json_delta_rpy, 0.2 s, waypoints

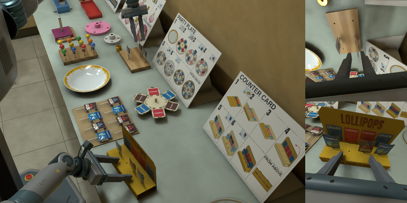R 559 -96 50, 60 54 -60, 67 -74 0, 86. L 479 691 140, 23 -36 -90, 84 54 0, 30. Base. Camera 814 -899 1091, -13 75 -65, 99 16 -1

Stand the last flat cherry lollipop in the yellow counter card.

{"right": {"position": {"x": -0.8, "y": -1.0, "z": -4.7}, "rotation": {"roll": -0.5, "pitch": 0.5, "yaw": -0.1}}, "left": {"position": {"x": 0.0, "y": 9.4, "z": -0.5}, "rotation": {"roll": 0.4, "pitch": 0.1, "yaw": -0.2}}}
